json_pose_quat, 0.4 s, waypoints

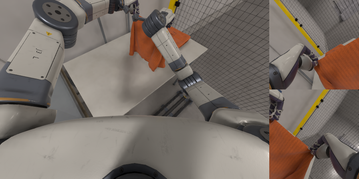R 686 -161 1214, 50 -29 -82, 70 -41 58, 0, tips 14 41 124, 22 50 126, 5 51 126, -13 47 122, -28 49 109. L 843 -14 1213, 42 -40 -81, -58 57 -58, 0, tips 15 -38 124, 21 -50 126, 8 -50 126, -13 -47 121, -28 -49 110. Base. Head 0 63. Camera 113 1 1515, 45 0 -89, 0 -100 0
{"right": {"position": [0.686, -0.161, 1.214], "rotation": [0.263, 0.827, 0.474, 0.151], "gripper": 0.000, "thumb": [0.014, 0.041, 0.124], "index": [0.022, 0.050, 0.126], "middle": [0.005, 0.051, 0.126], "ring": [-0.013, 0.047, 0.122], "little": [-0.028, 0.049, 0.109]}, "left": {"position": [0.843, -0.014, 1.213], "rotation": [0.120, -0.371, 0.877, -0.281], "gripper": 0.000, "thumb": [0.015, -0.038, 0.124], "index": [0.021, -0.050, 0.126], "middle": [0.008, -0.050, 0.126], "ring": [-0.013, -0.047, 0.121], "little": [-0.028, -0.049, 0.110]}, "base": [0.000, 0.000, 0.000], "head": [0.001, 1.101]}

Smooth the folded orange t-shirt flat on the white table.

{"right": {"position": [0.685, -0.161, 1.214], "thumb": [0.019, 0.076, 0.106], "index": [0.018, 0.028, 0.115], "middle": [0.005, 0.040, 0.120], "little": [-0.027, 0.050, 0.109]}, "left": {"position": [0.842, -0.015, 1.213], "thumb": [0.019, -0.071, 0.107], "index": [0.019, -0.029, 0.115], "middle": [0.005, -0.039, 0.119]}, "base": [0.012, -0.015, 0.000], "head": [0.000, 1.098]}
